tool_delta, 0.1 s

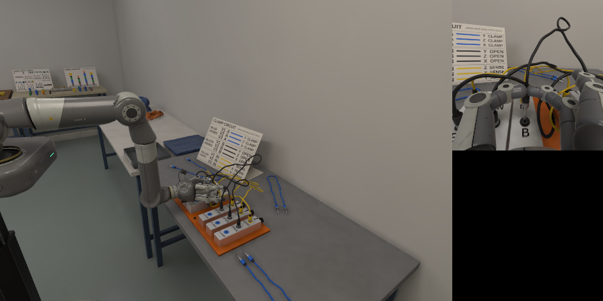R -51 639 1040, 88 3 47, 47 -1 -88, 0, tips 0 -14 158, 30 95 176, 0 8 161, -30 94 176. Base. Camera 1619, 1 41 91, 100 -3 0

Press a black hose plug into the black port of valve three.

R495501500t500516489m500474481r500500500
